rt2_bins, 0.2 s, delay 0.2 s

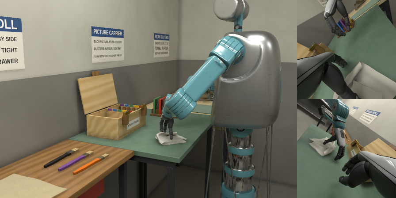R 365 -68 87, 10 14 -99, 57 81 17, 17, tips 15 31 125, 21 63 126, 4 62 125. L 363 89 16, 3 -3 -100, -64 77 -4, 96, tips 16 21 119, 21 -98 125, 4 -99 126. Base. Camera -145 1436 465, 41 -89 -18, -91 -42 1

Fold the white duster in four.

0 128 128 128 128 128 128 210 128 128 128 128 128 128 128 128 128 129 126 129 129 129 128 0 127 120 133 128 127 128 128 128 128 128 128 128
